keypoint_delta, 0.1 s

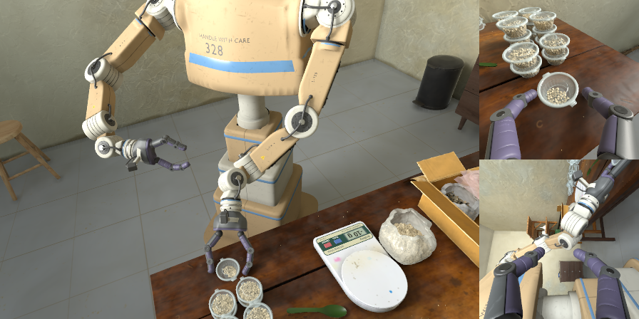R -219 540 670, 97 8 -22, -7 100 1, 46, tips 0 -31 146, 0 31 147. L -105 724 415, -9 53 -84, -99 0 11, 74, tips 0 46 146, 0 -45 146. Camera 1458, -7 65 76, 99 10 0

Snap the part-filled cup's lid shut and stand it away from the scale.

R500500500500505500500496500t500500500i500500499 L500500500495500501504501500i500500500
